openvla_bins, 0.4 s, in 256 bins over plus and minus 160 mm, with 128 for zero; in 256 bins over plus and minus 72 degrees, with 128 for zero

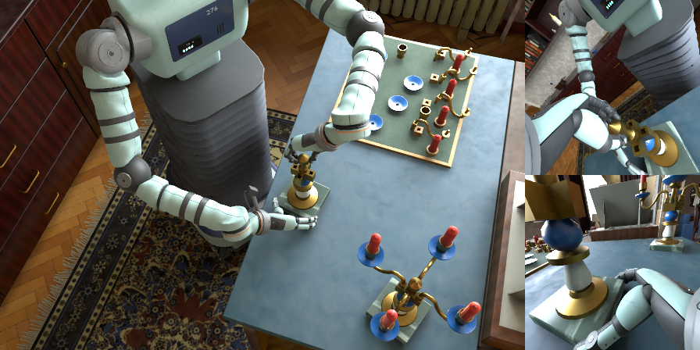R 90 97 1374, 40 -28 87, 88 39 -27, 81, tips 21 -24 96, 19 97 99, 7 97 102. L 99 -39 1218, 6 50 87, 99 8 -11, 21, tips 12 -22 104, 20 -56 105, 6 -56 106. Base. Camera 1258, -6 -50 -87

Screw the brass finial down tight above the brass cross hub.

128 128 128 128 128 128 255 128 128 128 128 128 128 128 128 128 128 128 127 128 133 137 46 128 132 129 128 127 129 128 127 129 128 128 128
